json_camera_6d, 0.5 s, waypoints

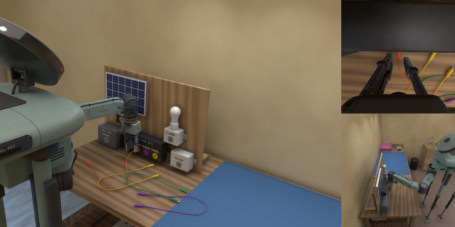R -190 168 1605, 0 90 45, 84 25 -49, 28. Base. Camera 809, 6 -93 -36
{"arm": {"position": [-0.190, 0.168, 1.605], "rotation": [0.550, -0.370, 0.749, 0.835, 0.247, -0.491], "gripper": 0.028}, "base": [0.000, 0.000, 0.000]}

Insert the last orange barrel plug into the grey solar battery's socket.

{"arm": {"position": [-0.283, 0.157, 1.556], "rotation": [0.054, -0.445, 0.894, 0.997, 0.076, -0.023], "gripper": 0.028}, "base": [0.000, 0.000, 0.000]}
